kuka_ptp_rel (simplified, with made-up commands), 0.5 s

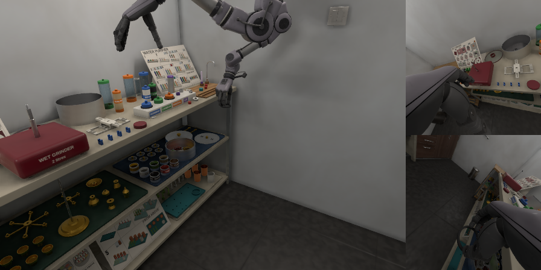R joints -28 7 89 49 -43 -77, 194 -225 814, 0 0 -100, 64 77 0, 42, tips 15 17 124, 23 72 125, 5 75 125, -12 43 56, -28 40 51. L joints 19 3 107 3 -89 1, 553 285 1184, 0 0 -100, -100 0 0, 96, tips 15 12 123, 26 -105 124, 5 -106 125, -16 -106 122, -40 -102 103. Torso joints 716. Base. Camera 435 1108 1252, -7 -90 -42, -100 9 -3

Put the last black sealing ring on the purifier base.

R: PTP_REL {A1 2.34, A2 0.77, A3 15.43, A4 -9.18, A5 -13.11, A6 15.62}
R: GRIP(27.0)
